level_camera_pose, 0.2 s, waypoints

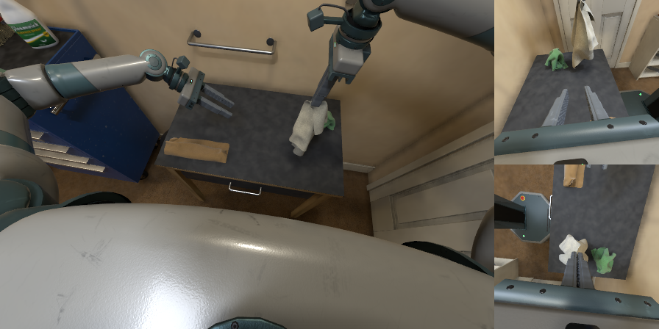R 195 389 373, -6 100 1, 20 0 98, 3. L -66 516 452, 80 59 -10, -11 -2 -99, 39. Base. Camera 1471, 0 91 41, 100 0 0
R549597343494600501520500598003 L484629363580559490489498401039 B500500500

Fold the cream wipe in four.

R546588347493600501517500598003 L482627366587549488487498401039
